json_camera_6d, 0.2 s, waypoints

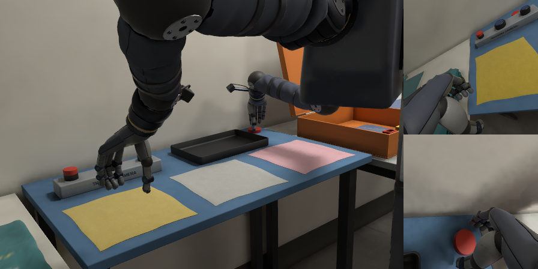R 211 -41 1656, 6 96 28, 8 -28 96, 71, tips 15 5 125, 21 90 126, 4 92 125, -12 92 122, -28 93 107. L -139 97 806, 6 96 27, 84 9 -53, 57, tips 15 -10 124, 21 -83 126, 4 -83 125, -13 -83 122, -28 -85 109. Base. Camera 441, -6 -96 -26
{"right": {"position": [0.211, -0.041, 1.656], "rotation": [-0.995, 0.035, 0.088, 0.075, -0.281, 0.957], "gripper": 0.071, "thumb": [0.015, 0.005, 0.125], "index": [0.021, 0.090, 0.126], "middle": [0.004, 0.092, 0.125], "ring": [-0.012, 0.092, 0.122], "little": [-0.028, 0.093, 0.107]}, "left": {"position": [-0.139, 0.097, 0.806], "rotation": [0.533, -0.257, 0.806, 0.844, 0.094, -0.528], "gripper": 0.057, "thumb": [0.015, -0.010, 0.124], "index": [0.021, -0.083, 0.126], "middle": [0.004, -0.083, 0.125], "ring": [-0.013, -0.083, 0.122], "little": [-0.028, -0.085, 0.109]}, "base": [0.000, 0.000, 0.000]}

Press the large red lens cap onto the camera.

{"right": {"position": [0.212, -0.028, 1.659], "rotation": [-0.995, 0.034, 0.089, 0.076, -0.283, 0.956], "gripper": 0.059, "thumb": [0.015, 0.018, 0.125], "index": [0.021, 0.084, 0.126], "middle": [0.004, 0.088, 0.125], "ring": [-0.012, 0.092, 0.122], "little": [-0.028, 0.093, 0.108]}, "left": {"position": [-0.139, 0.097, 0.806], "rotation": [0.533, -0.257, 0.806, 0.844, 0.094, -0.528], "gripper": 0.057, "thumb": [0.015, -0.010, 0.124], "index": [0.021, -0.083, 0.126], "middle": [0.004, -0.083, 0.125], "ring": [-0.012, -0.084, 0.122], "little": [-0.028, -0.085, 0.109]}, "base": [0.000, 0.000, 0.000]}
